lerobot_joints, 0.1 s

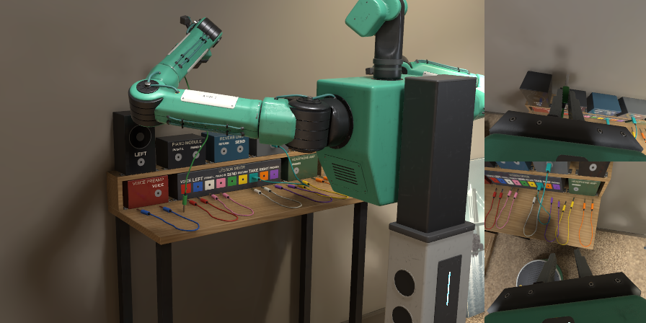R joints 86 86 -66 139 89 -80 35, 433 -332 282, 44 16 -88, 34 -94 0, 37. L joints 97 47 -67 104 56 -82 51, 710 247 463, 83 -1 -56, -2 -100 -1, 12. Torso joints 663. Base. Camera -1108 1249 632, 80 -55 -22, -56 -83 1
{"right_j1.pos": 86.0, "right_j2.pos": 85.9, "right_j3.pos": -65.7, "right_j4.pos": 139.5, "right_j5.pos": 89.4, "right_j6.pos": -80.4, "right_j7.pos": 35.1, "right_grip.pos": 33, "left_j1.pos": 96.9, "left_j2.pos": 46.8, "left_j3.pos": -66.8, "left_j4.pos": 103.8, "left_j5.pos": 55.8, "left_j6.pos": -82.5, "left_j7.pos": 51.1, "left_grip.pos": 11, "t1.pos": 662.8, "forward.pos": 0.0, "left.pos": 0.0, "turn_left.pos": 0.0}

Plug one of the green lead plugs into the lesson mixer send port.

{"right_j1.pos": 86.0, "right_j2.pos": 85.9, "right_j3.pos": -65.7, "right_j4.pos": 139.5, "right_j5.pos": 89.4, "right_j6.pos": -80.4, "right_j7.pos": 35.1, "right_grip.pos": 33, "left_j1.pos": 94.3, "left_j2.pos": 48.9, "left_j3.pos": -66.9, "left_j4.pos": 109.7, "left_j5.pos": 56.4, "left_j6.pos": -84.7, "left_j7.pos": 54.5, "left_grip.pos": 0, "t1.pos": 662.8, "forward.pos": 0.1, "left.pos": 0.0, "turn_left.pos": 0.0}
